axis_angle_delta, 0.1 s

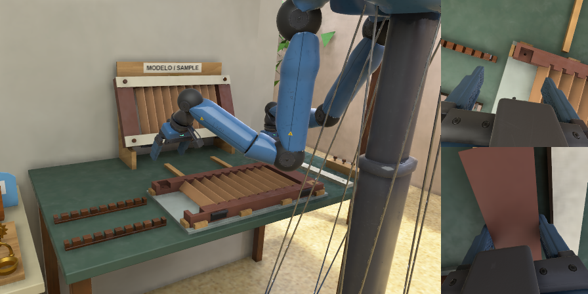R 558 -269 18, 0 0 -100, -12 -99 0, 70. L 419 391 181, 52 0 -85, 0 -100 0, 94. Base. Camera -540 998 558, 72 -63 -30, -64 -76 5

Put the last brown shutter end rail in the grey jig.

right position: 0.0 0.0 1.5; gripper: 6.0
left position: 0.0 0.0 0.0
base: 0.0 0.0 0.0
